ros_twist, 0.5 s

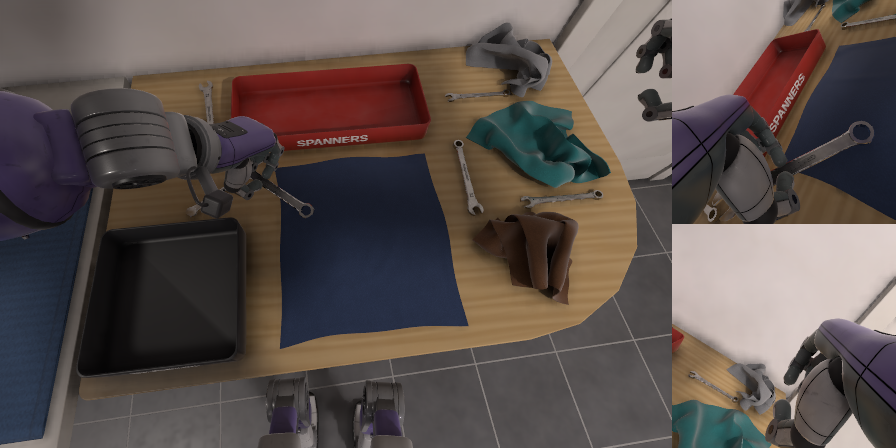R 470 -363 203, 42 4 -91, 90 9 42, 9, tips 17 30 106, 18 64 108, 6 43 75, -10 40 66. L 417 110 72, 0 1 -100, -85 53 1, 2, tips 18 -34 107, 19 -56 107, 6 -45 62, -10 -43 56. Base. Head 0 66. Camera 159 0 494, 41 0 -91, 0 -100 0

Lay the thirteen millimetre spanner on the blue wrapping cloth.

right_twist: {linear: {x: 0.000, y: 0.000, z: 0.000}, angular: {x: 0.00, y: 0.00, z: 0.00}}
right_gripper: {position: 0.009}
right_thumb: {thumb_x: 0.000, thumb_y: 0.000, thumb_z: 0.000}
right_index: {index_x: 0.000, index_y: 0.000, index_z: 0.000}
right_middle: {middle_x: 0.000, middle_y: 0.000, middle_z: 0.000}
right_ring: {ring_x: 0.000, ring_y: 0.000, ring_z: 0.000}
left_twist: {linear: {x: -0.054, y: -0.135, z: -0.009}, angular: {x: 0.00, y: -0.01, z: 0.59}}
left_gripper: {position: 0.000}
left_thumb: {thumb_x: 0.000, thumb_y: 0.000, thumb_z: 0.000}
left_index: {index_x: 0.000, index_y: 0.000, index_z: 0.000}
left_middle: {middle_x: 0.000, middle_y: 0.000, middle_z: 0.000}
left_ring: {ring_x: 0.000, ring_y: 0.000, ring_z: 0.000}
cmd_vel: {linear: {x: 0.000, y: 0.000}, angular: {z: 0.000}}
head: {pan: 0.00, tilt: 0.00}
